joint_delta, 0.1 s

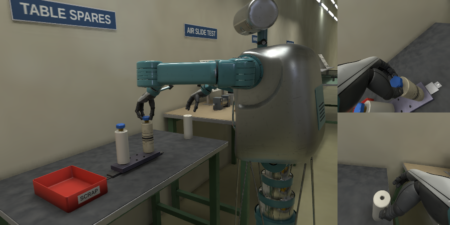R joints 51 50 -42 108 -144 72 -98, 587 -258 187, 22 38 -90, 87 -49 0, 80, tips 15 -1 124, 21 94 125, 4 94 125. L joints 101 38 -97 102 55 -73 77, 578 161 217, 0 -1 -100, -100 -10 0, 31, tips 15 -23 124, 21 -69 126, 4 -70 125. Torso joints 292. Camera -267 1068 472, 60 -77 -19, -79 -61 -5

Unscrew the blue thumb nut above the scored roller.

R501501501501502501500499t500500501i500500500m500500500 L491403513433497299758485t502485497i500512497m500504499 T499
